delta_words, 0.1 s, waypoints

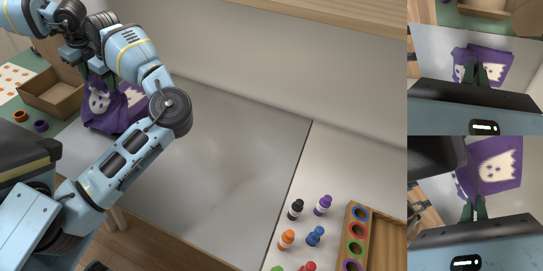R -277 550 703, -12 99 8, 54 0 84, 8. L -377 548 762, -11 99 8, 55 -1 84, 8. Base. Camera 743, 1 74 67, 100 -2 0

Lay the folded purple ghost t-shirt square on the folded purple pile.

R right 9 down 13 away 15 tipaway 0 close 4 L right 10 down 13 away 15 tipnear 1 close 8 B500500500
